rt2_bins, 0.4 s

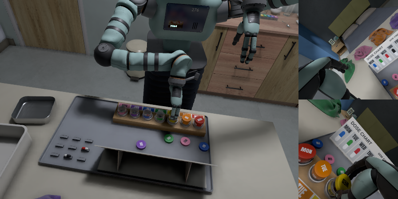R 470 -46 90, -2 0 -100, 99 -15 -2, 34, tips 13 16 105, 17 63 105, 4 63 105. L 474 108 391, 0 0 -100, -100 0 0, 81, tips 13 10 103, 18 -89 104, 3 -90 105. Base. Camera 1042 -196 721, -71 5 -70, 0 100 7

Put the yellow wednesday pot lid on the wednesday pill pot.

0 129 128 122 134 168 128 196 128 128 128 128 128 128 128 128 128 128 128 128 128 128 128 0 128 128 128 128 128 128 128 128 128 128 128 128
